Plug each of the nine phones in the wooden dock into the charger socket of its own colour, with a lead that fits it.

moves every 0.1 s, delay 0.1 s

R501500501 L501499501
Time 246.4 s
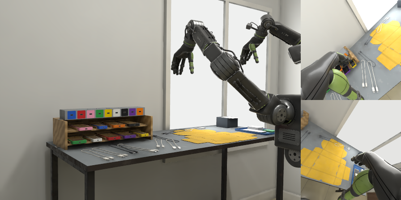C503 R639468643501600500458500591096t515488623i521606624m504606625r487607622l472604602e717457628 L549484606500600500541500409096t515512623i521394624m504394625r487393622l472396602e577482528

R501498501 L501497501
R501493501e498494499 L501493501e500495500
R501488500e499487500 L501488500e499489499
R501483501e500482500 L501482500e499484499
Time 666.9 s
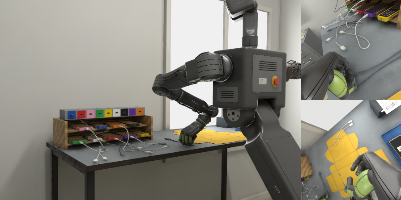C503 R630511709428541445495577564008t517531607i518564608m507543574r490540566l478539559e704479651 L551579619488597521588500548000t518464606i520450607m506456567r490458559l478459554e520501595

Lt499507502i498489501m500500502
Lt500503500m500500502r500499503l501501503
Lr500500502
Lr500500501
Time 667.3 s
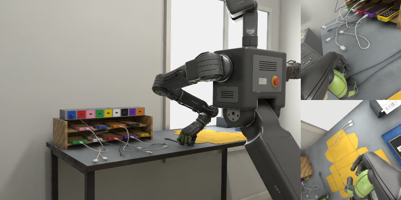C503 R630511709428541445495577564008t517531607i518564608m507543574r490540566l478539559e704479651 L551579619488597521588500548012t517472607i517434608m506457573r490460565l478461559e520501595

L500497499
L500493499
L500488499
L499485499
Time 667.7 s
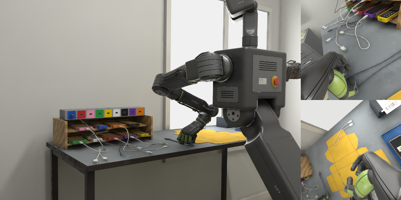C503 R630511709428541445495577564008t517531607i518564608m507543574r490540566l478539559e704479651 L551577619488597521588500548012t517472607i517433608m506457574r490460566l479461559e520500595

L499482499e497486501
L499479499e500477504
L500483498e501480504
Le501491502
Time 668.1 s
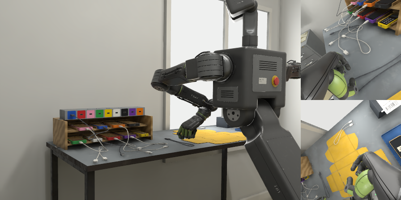C503 R630511709428541445495577564008t517531607i518564608m507543574r490540566l478539559e704479651 L551569619488597521588500548012t517472607i517433608m506457574r490460566l479461559e519492596

L500498499
hold
Lt500501500i500499500
L497498504501499500500t498512502i498488501
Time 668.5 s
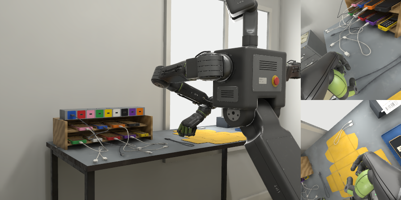C503 R630511709428541445495577564008t517531607i518564608m507543574r490540566l478539559e704479651 L551568619488597521588500548012t517472607i517433608m506457574r490460566l479461559e519491596

L493495512503498501500t498518510i498479514
L489494519504498502500t498519516i498480517
L486497523504498502500t500514514
L483499530505498503500i500497504
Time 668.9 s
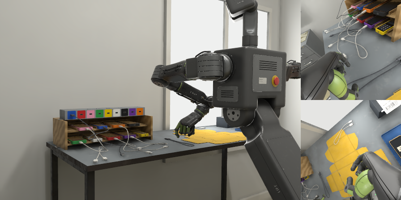C503 R630511709428541445495577564008t517531607i518564608m507543574r490540566l478539559e704479651 L548567625486596524587500550039t516489617i515413621m506457574r490460566l479461559e519490596

L479499537506497504500t500502502
L477499539506497504500t500501500
L479499537507497504500e505509502
L483501530506497503500e505519501
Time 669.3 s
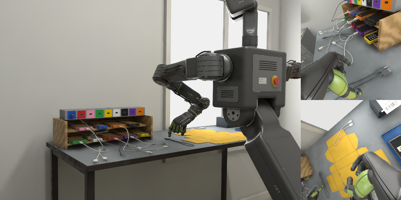C503 R630511709428541445495577564008t517531607i518564608m507543574r490540566l478539559e704479651 L539567641480593530584501554048t515496624i515410625m506457574r490460566l479461559e521489597

L488505521504498502500t499500500e505522500
L492508514504499502500e505521499
L494511509503499502500e505522498
L496508505e504514499
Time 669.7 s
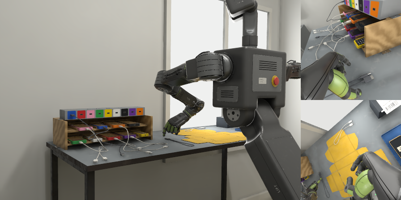C503 R630511709428541445495577564008t517531607i518564608m507543574r490540566l478539559e704479651 L533569652475590536582500557049t515497624i515410625m506457574r490460566l479461559e523497597

L499503501501500501500e503506500
hold
L500498499501500500500
hold
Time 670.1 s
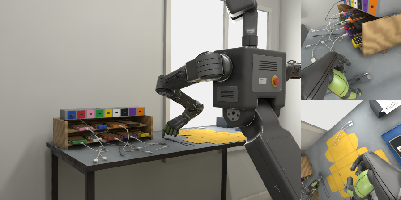C503 R630511709428541445495577564008t517531607i518564608m507543574r490540566l478539559e704479651 L532571654474589537582500557048t515497624i515410625m506457574r490460566l479461559e523501597

L495498496499500502500
L488496492497500505500
L484496489496499506500
L484499489496499506500
